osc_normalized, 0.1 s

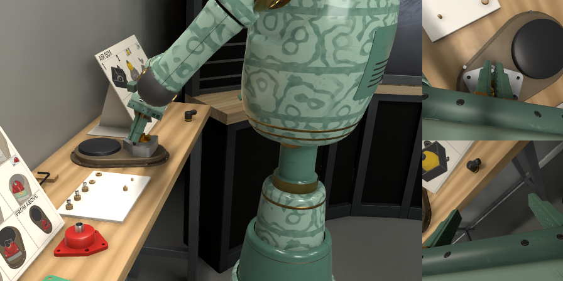R 324 -306 954, 73 29 -62, 4 -92 -39, 110. L 420 185 935, 12 44 -89, 96 -27 0, 6. Base. Camera -426 1113 1422, 50 -79 -37, -84 -55 4

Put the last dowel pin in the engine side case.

[0.000, 0.000, 0.000, 0.000, 0.000, 0.000, -1.00, 0.000, 0.000, -0.006, 0.000, 0.000, 0.000, 1.00, 0.000, 0.000, 0.000]
